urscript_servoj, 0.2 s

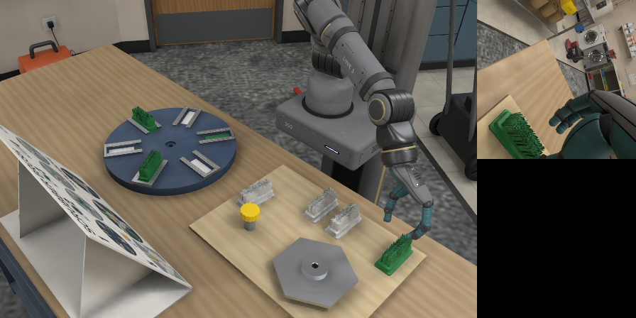R joints -9 39 56 87 -43 32 -18, 419 436 91, 35 -3 -94, 6 100 -1, 39, tips 12 14 104, 18 65 106, 4 65 106. Torso joints 490. Base. Camera 1036 654 726, -53 -56 -63, -73 69 0
servoj([-0.1523, 0.6877, 0.9781, 1.5110, -0.7527, 0.5500, -0.3121])
rq_move(133)
set_thumb([0.012, 0.014, 0.104])
set_index([0.018, 0.065, 0.106])
set_middle([0.004, 0.065, 0.106])
set_torso([0.490])
set_base([0.000, 0.000, 0.0000])

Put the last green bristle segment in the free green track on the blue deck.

servoj([-0.1586, 0.7212, 1.0039, 1.4974, -0.7703, 0.5458, -0.3550])
rq_move(134)
set_thumb([0.012, 0.013, 0.104])
set_base([0.000, 0.000, -0.0002])
